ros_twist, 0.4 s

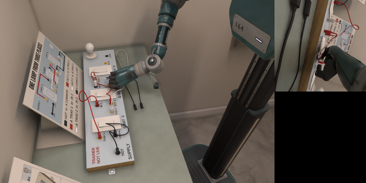R 404 -360 53, 40 -75 -53, 89 47 0, 10, tips 18 29 106, 18 65 108, 7 44 74, -10 41 66, -21 39 59. Base. Camera 609 394 787, -28 -63 -72, -92 39 1

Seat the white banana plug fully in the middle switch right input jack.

twist: {linear: {x: 0.006, y: 0.002, z: 0.043}, angular: {x: 0.00, y: 0.00, z: 0.00}}
gripper: {position: 0.010}
thumb: {thumb_x: 0.000, thumb_y: 0.000, thumb_z: 0.000}
index: {index_x: 0.000, index_y: 0.000, index_z: 0.000}
middle: {middle_x: 0.000, middle_y: 0.000, middle_z: 0.000}
ring: {ring_x: 0.000, ring_y: 0.000, ring_z: 0.000}
little: {little_x: 0.000, little_y: 0.000, little_z: 0.000}
cmd_vel: {linear: {x: 0.000, y: 0.000}, angular: {z: 0.000}}
